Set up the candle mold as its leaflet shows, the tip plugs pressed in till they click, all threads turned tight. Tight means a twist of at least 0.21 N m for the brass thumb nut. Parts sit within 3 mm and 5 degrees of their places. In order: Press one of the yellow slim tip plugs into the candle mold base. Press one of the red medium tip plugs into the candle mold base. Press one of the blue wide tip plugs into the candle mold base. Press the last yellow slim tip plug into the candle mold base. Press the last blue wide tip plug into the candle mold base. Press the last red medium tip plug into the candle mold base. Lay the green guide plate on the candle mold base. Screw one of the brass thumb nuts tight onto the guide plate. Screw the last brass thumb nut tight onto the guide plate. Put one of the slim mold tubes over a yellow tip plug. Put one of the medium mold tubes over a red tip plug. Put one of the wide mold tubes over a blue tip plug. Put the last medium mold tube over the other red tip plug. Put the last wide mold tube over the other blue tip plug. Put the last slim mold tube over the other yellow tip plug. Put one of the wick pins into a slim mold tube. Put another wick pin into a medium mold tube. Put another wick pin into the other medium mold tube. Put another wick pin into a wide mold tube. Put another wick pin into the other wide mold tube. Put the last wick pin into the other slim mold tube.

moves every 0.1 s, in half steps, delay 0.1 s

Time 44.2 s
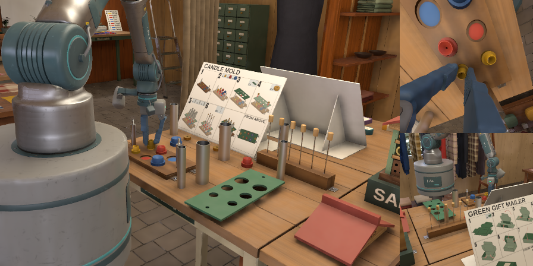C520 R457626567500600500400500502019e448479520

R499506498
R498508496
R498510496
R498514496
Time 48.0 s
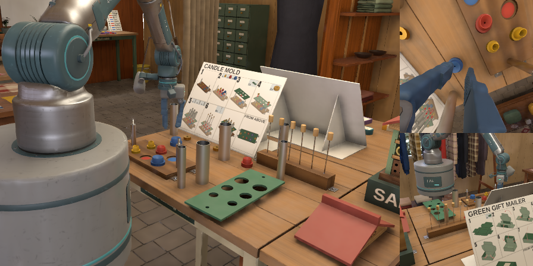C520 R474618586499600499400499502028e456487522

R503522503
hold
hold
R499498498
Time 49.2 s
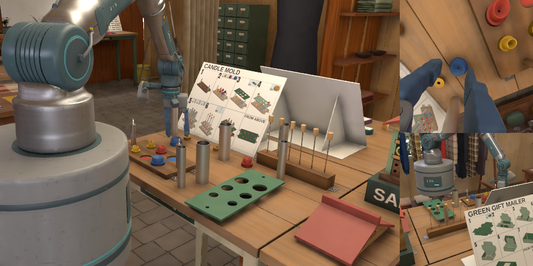C520 R475625588500600500400500502050e456492524

R501522497
R501516497
R501508497
R501502497
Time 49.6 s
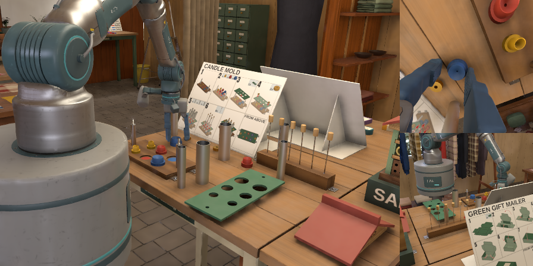C520 R475629588500600500400500502050e457495525

hold
hold
R498498496500500500460
R498498496500500500460
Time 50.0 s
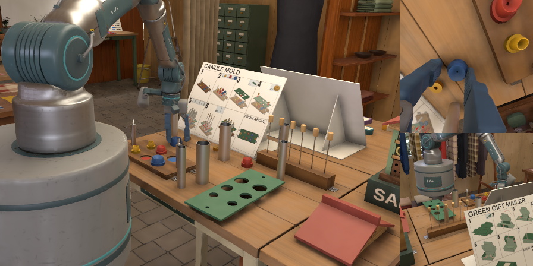C520 R476630588500600500400500502049e457495525

R498498496500500500460
R498500496500500500464
R498496496
R498484496
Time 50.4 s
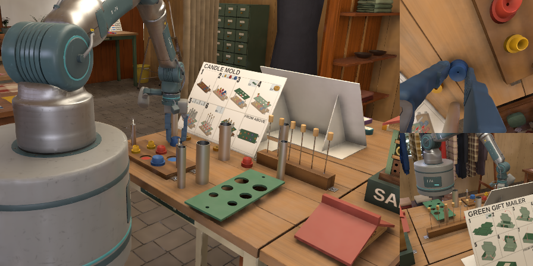C520 R476629587500600500400500502035e457495525

R498468496
R498448486
R500438470
R500442444
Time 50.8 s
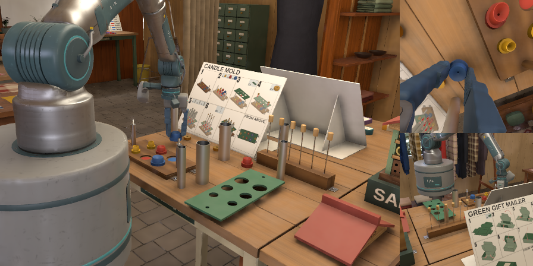C520 R476621584500600500400500502035e457486521

R499456420
R500472402
R501484393
R500496392
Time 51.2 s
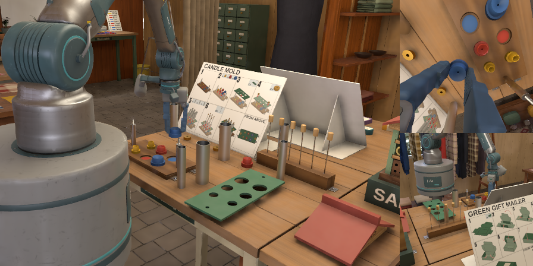C520 R476614565500600501400500502035e458472512

R501506398
R499520414
R499530435
R500532463
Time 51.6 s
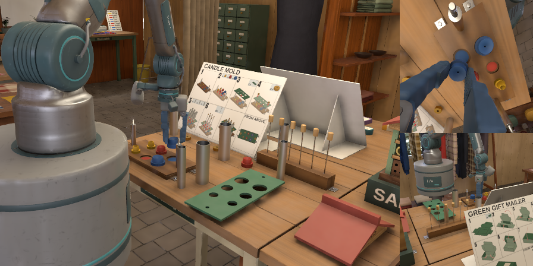C520 R477619547500600500400500502035e461469508

R499524483
R498512494
R498502496
hold
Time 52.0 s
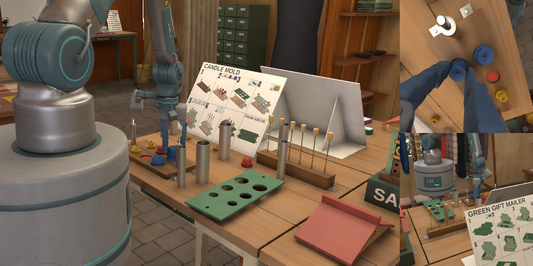C520 R477622545500600500400500502035e462471509

hold
R499504498
R500510496
R500510496
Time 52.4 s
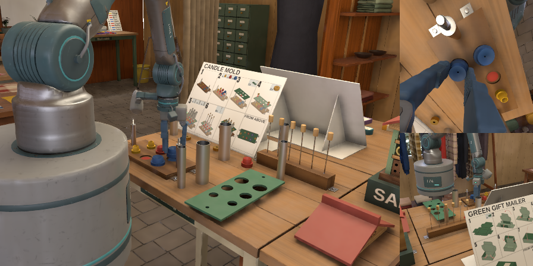C520 R477624545500600500400500502035e462472510

R499508498
R499506498
R499506498
R499506498
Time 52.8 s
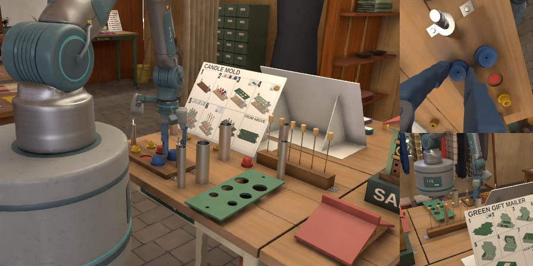C520 R477626545500600500400500502035e463473511

R498508496
R498510496
R498512496
hold
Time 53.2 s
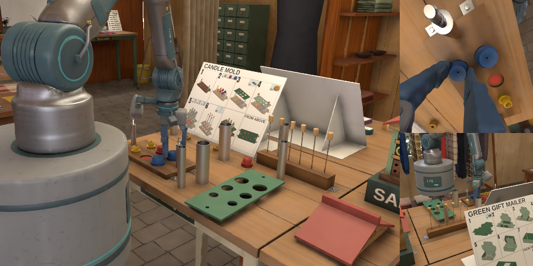C520 R477627545500600500400500502035e463474512

R500508496
R500500496
R500492496
hold
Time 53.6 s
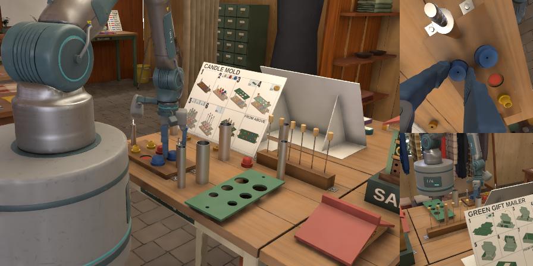C520 R477627545499600500400499502035e463474511

hold
R498496496500500500500
hold
hold
hold
R499496498
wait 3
R499496498500500500510
R499498498500500500508
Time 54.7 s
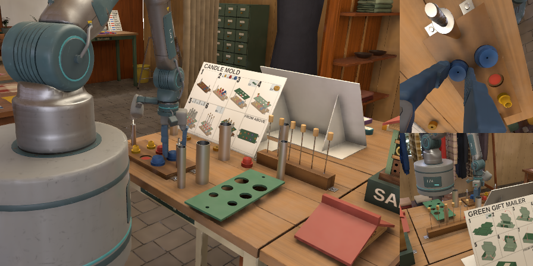C520 R477627545499600500400499502043e463474511

hold
hold
hold
R498488496
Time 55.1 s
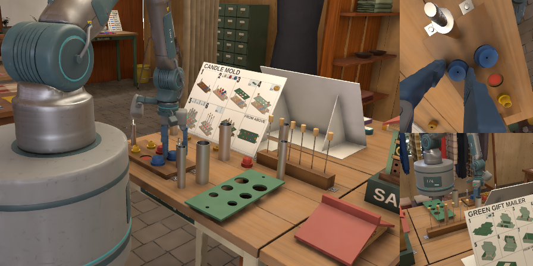C520 R477627545499600500400499502044e463474511

R498470496501500497500
R500450496
R503432497500496500500
R518424497498490501500
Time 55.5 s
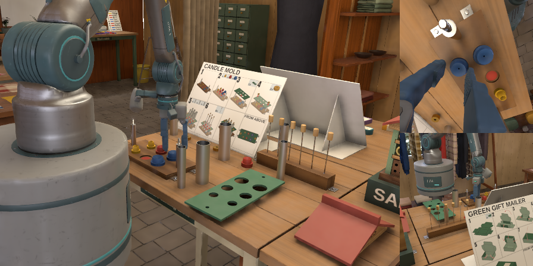C520 R477617545500600500400500501044e461467507

R539424495498482501500
R556434494500472500500
R567448494500466500500
R570462492500464500500
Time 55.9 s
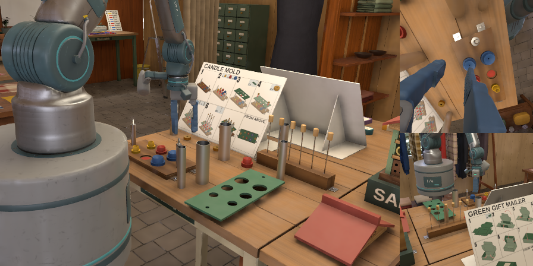C520 R488603544500600500402500482044e464459498

R572472491500464500500
R573478493500464500500
R573482493499464498500
R572486491499464498500
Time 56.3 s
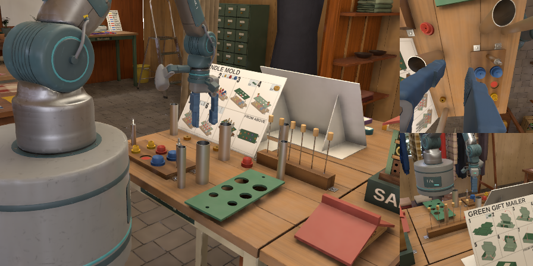C520 R504599543500600500410500456044e471460494

R572490491499464498500
R572496491500464500500
R572502491500464500500
R570512492499466498500
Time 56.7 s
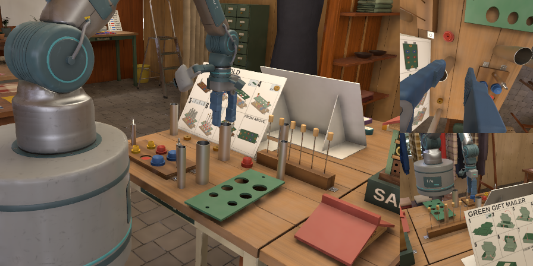C520 R522599542499600500428499430044e479464492

R570524492499466498500
R564544493499468498500
R556564494501472497500
R539574495502480499500
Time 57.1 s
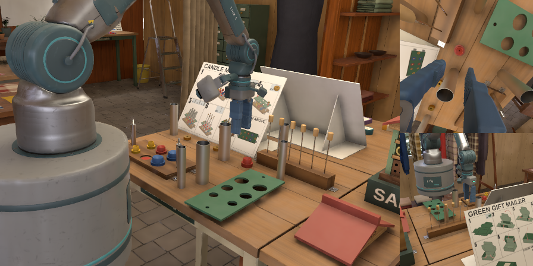C520 R534608541499600499444499417044e489474494

R522572495502490499500
R509556496501496497500
R501538497
R497520499
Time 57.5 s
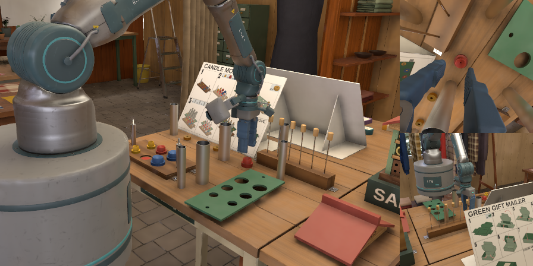C520 R538621541500600500449500414044e494484497

hold
R499498498
hold
hold
R499502498
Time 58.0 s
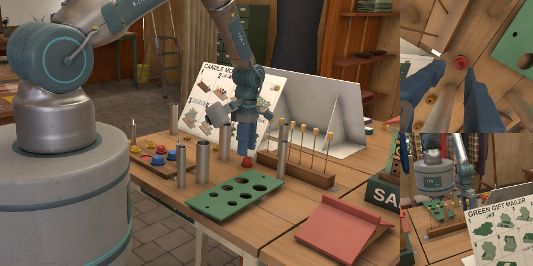C520 R538622541500600500448500414044e494484497

R499510498
R499518498
R497524499
R497524499
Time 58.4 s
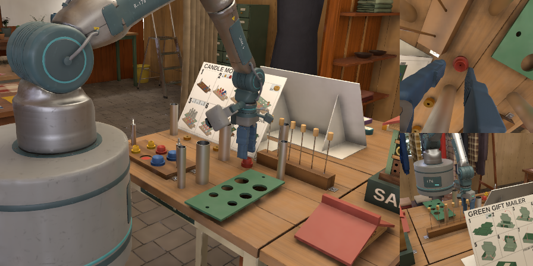C520 R538626541500600500448500414044e495487498

R500518500
R502510499
R499506498
R499502498
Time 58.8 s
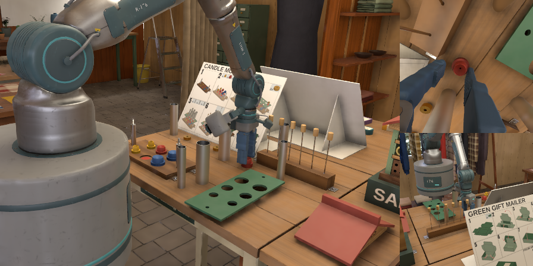C520 R538630541500600500448500414044e496490499

hold
hold
R499498498500500500460
R499498498500500500460
R499498498500500500460
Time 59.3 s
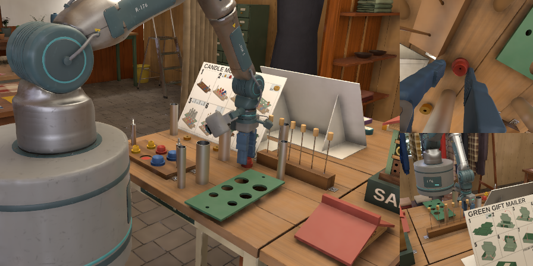C520 R538630541500600500448500414036e496490499

R497498499500500500464
hold
hold
R498496496
R498482496
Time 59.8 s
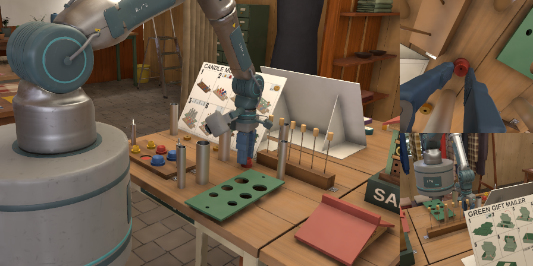C520 R538630541500600499448500414027e496490499

R499464498
R497438499
R493418499
R482402499
